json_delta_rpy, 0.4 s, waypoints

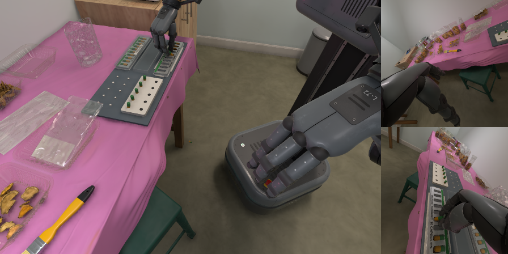R 462 -320 776, -6 5 -100, 89 45 -3, 4, tips 16 35 124, 25 59 126, 6 52 124, -13 41 62. L 449 274 935, 0 0 -100, -100 0 0, 96, tips 17 13 122, 29 -106 123, 6 -107 125, -18 -107 121. Camera 652 367 1206, -24 -58 -78, -93 37 1

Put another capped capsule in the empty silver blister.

{"right": {"position": {"x": 9.1, "y": 9.3, "z": 15.5}, "rotation": {"roll": -1.7, "pitch": -3.0, "yaw": 2.5}, "grip": 0.16, "thumb": {"thumb_x": 1.0, "thumb_y": -3.7, "thumb_z": -0.6}, "index": {"index_x": 0.3, "index_y": 3.1, "index_z": -0.6}, "middle": {"middle_x": 0.0, "middle_y": 8.0, "middle_z": 0.0}, "ring": {"ring_x": 0.0, "ring_y": 0.0, "ring_z": 3.5}}, "left": {"position": {"x": -0.2, "y": 0.1, "z": 0.0}}}
